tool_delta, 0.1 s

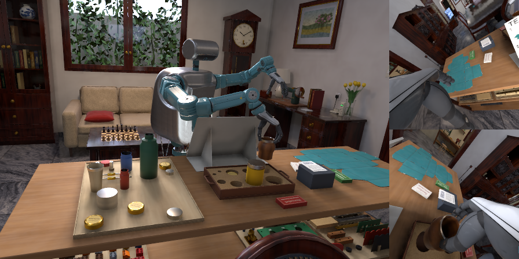R 363 377 1203, -1 100 0, 97 1 -25, 53, tips 16 11 125, 23 79 125, 6 78 125. L 540 240 1752, 0 100 0, -73 0 68, 96, tips 15 12 123, 23 -106 124, 6 -106 125. Base. Camera 1391, 2 28 96, 100 -6 0

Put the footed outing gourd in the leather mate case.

R502500534500500500485t501525496i499487498m501488497 L500500500
